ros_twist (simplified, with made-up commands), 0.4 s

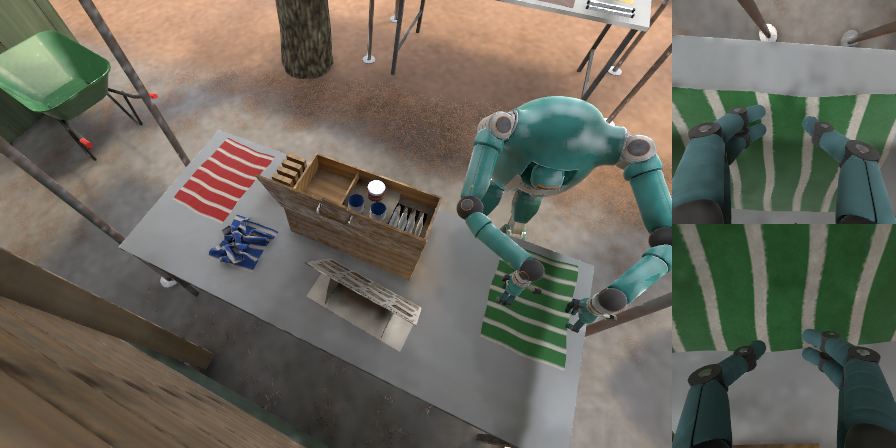R 577 -57 59, 0 -1 -100, 99 -15 0, 40, tips 0 -29 145, 12 28 146, -12 28 146. L 607 186 52, -1 -1 -100, 99 -15 -1, 40, tips 0 29 146, 12 -28 147, -12 -28 146. Base. Camera 1161 -510 1382, -46 -17 -87, -29 96 -3

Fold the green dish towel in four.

right_twist: {linear: {x: 0.048, y: -0.009, z: -0.011}, angular: {x: 0.00, y: -0.01, z: -0.02}}
right_gripper: {position: 0.041}
right_thumb: {thumb_x: 0.000, thumb_y: 0.000, thumb_z: 0.000}
right_index: {index_x: 0.000, index_y: 0.000, index_z: 0.000}
right_middle: {middle_x: 0.000, middle_y: 0.000, middle_z: 0.000}
left_twist: {linear: {x: 0.047, y: -0.006, z: -0.015}, angular: {x: 0.00, y: 0.00, z: 0.00}}
left_gripper: {position: 0.040}
left_thumb: {thumb_x: 0.000, thumb_y: 0.000, thumb_z: 0.000}
left_index: {index_x: 0.000, index_y: 0.000, index_z: 0.000}
left_middle: {middle_x: 0.000, middle_y: 0.000, middle_z: 0.000}
cmd_vel: {linear: {x: 0.000, y: 0.000}, angular: {z: 0.000}}
